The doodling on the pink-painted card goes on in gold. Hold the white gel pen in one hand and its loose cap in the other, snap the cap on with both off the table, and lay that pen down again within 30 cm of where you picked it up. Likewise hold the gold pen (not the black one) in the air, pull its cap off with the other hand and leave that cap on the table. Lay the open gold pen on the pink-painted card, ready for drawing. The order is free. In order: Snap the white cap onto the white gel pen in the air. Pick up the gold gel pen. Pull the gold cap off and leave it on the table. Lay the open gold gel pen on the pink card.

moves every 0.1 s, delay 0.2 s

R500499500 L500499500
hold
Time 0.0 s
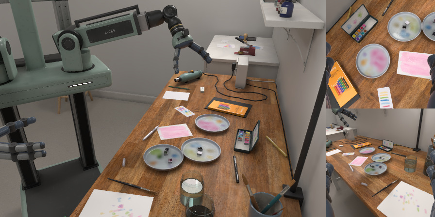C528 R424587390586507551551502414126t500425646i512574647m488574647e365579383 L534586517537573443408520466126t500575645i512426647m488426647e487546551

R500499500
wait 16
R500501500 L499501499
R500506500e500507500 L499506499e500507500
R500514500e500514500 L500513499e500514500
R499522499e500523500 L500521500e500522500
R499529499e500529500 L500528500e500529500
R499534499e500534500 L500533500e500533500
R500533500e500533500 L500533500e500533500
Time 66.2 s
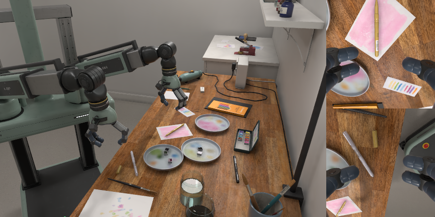C528 R458627439511599505402510515054t500464634i512535635m488535635e430574447 L513628506509599495428510569055t500536634i512465636m488465635e485576517

hold
hold
hold
hold
hold
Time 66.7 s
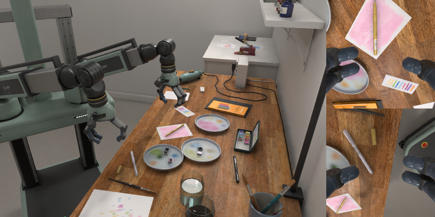C528 R457626439511599505402510515054t500464634i512535635m488535635e430571448 L512626506509599495428510569055t500536634i512465635m488465635e484573517

hold
hold
hold
hold
hold
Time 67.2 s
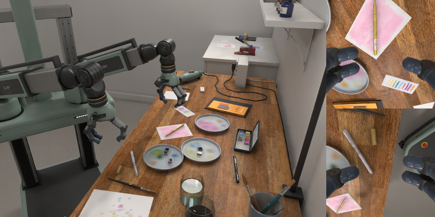C528 R457626439511599505402510515054t500464634i512535635m488535635e430571448 L512626506509599495428510569055t500536634i512465636m488465635e485573517

done
